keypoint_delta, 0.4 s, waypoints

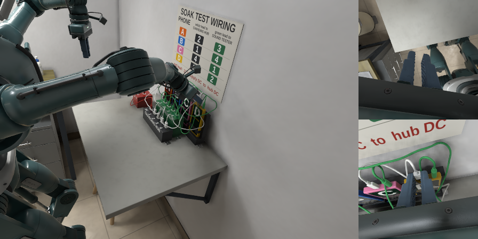R 135 392 763, 67 63 40, 51 0 -86, 11. L -354 295 862, 7 100 1, 9 0 -100, 13. Base. Camera 606, 8 55 83, 99 -14 0

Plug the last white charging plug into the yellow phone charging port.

R500503500504500495499500504 L500500500 B500500500
